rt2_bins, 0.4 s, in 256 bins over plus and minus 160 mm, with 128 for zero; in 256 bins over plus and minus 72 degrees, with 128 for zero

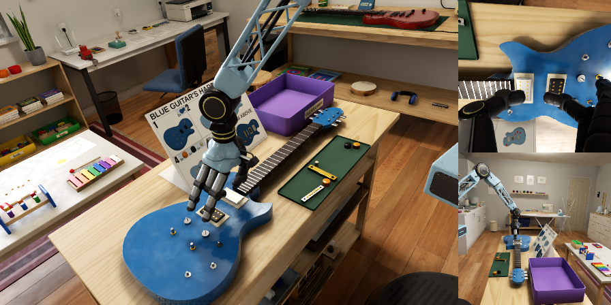R 556 479 108, 1 4 -100, -18 98 4, 31, tips 0 -29 158, 30 116 163, 0 26 160, -30 116 164. Camera -12 812 698, 70 -43 -57, -59 -80 -12

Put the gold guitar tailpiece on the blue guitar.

0 114 41 130 133 129 124 221 128 130 128 128 128 128 128 126 128 128 128 128
